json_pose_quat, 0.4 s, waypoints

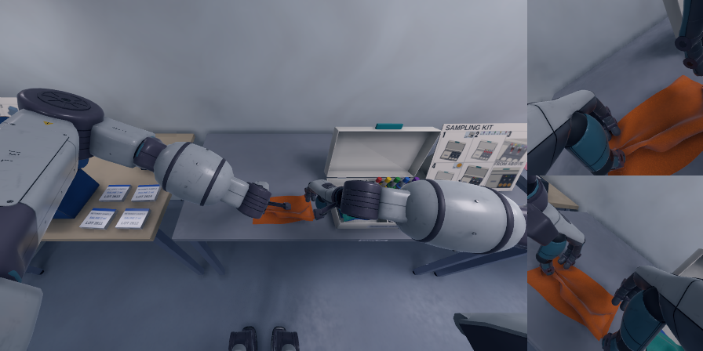R 469 -189 89, -1 0 -100, 98 18 -1, 56, tips 21 20 153, 30 96 155, 6 96 155. L 512 7 26, -1 -1 -100, -100 -1 1, 27, tips 21 -34 153, 30 -82 155, 5 -82 155. Base. Head 0 50. Camera 135 0 671, 64 0 -77, 0 -100 0
{"right": {"position": [0.469, -0.189, 0.089], "rotation": [0.004, -0.639, -0.769, 0.002], "gripper": 0.056, "thumb": [0.021, 0.020, 0.153], "index": [0.030, 0.096, 0.155], "middle": [0.006, 0.096, 0.155]}, "left": {"position": [0.512, 0.007, 0.026], "rotation": [0.007, 0.710, -0.704, -0.002], "gripper": 0.027, "thumb": [0.021, -0.034, 0.153], "index": [0.030, -0.082, 0.155], "middle": [0.005, -0.082, 0.155]}, "base": [0.000, 0.000, 0.000], "head": [0.000, 0.873]}

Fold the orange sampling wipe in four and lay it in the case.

{"right": {"thumb": [0.021, 0.021, 0.153], "middle": [0.006, 0.095, 0.155]}, "left": {"position": [0.512, 0.006, 0.023], "rotation": [0.007, 0.711, -0.703, -0.002], "thumb": [0.021, -0.033, 0.153]}, "head": [-0.002, 0.873]}
